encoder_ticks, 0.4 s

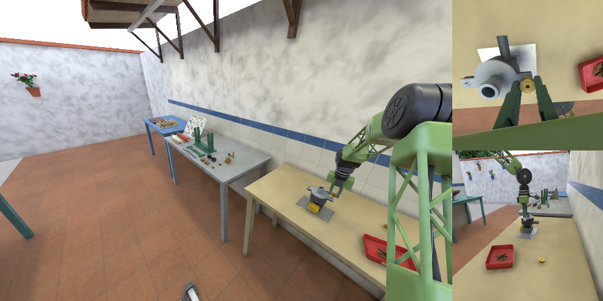R joints -8 40 94 0 46 -166, 892 121 144, 0 0 -100, -10 -99 0, 25. Torso joints 587. Base. Camera 16 247 740, 74 51 -43, 57 -82 0
1954,2499,3118,2045,2577,162,25,587,0,0,2048

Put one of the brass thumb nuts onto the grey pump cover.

1952,2500,3119,2047,2574,149,22,587,0,0,2048
